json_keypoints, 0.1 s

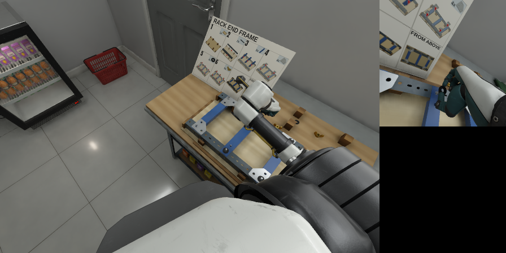R 325 -498 105, 0 0 -100, 7 -100 0, 9, tips 18 30 107, 18 63 108, 7 45 65, -10 41 58, -21 41 52. Base. Head -26 57. Camera 54 -36 709, 48 -23 -84, -44 -90 0
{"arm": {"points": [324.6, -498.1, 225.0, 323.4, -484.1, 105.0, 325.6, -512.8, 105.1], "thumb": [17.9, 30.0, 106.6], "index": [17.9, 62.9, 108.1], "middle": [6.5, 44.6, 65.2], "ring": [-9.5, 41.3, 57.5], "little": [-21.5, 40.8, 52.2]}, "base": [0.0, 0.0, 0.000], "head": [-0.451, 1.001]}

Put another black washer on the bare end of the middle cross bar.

{"arm": {"points": [324.4, -496.5, 216.4, 323.6, -486.8, 96.4, 325.1, -506.8, 96.4], "thumb": [18.2, 32.3, 104.8], "index": [18.7, 58.0, 106.0], "middle": [6.5, 44.1, 65.5], "ring": [-9.6, 41.4, 57.4], "little": [-21.2, 40.9, 52.1]}}
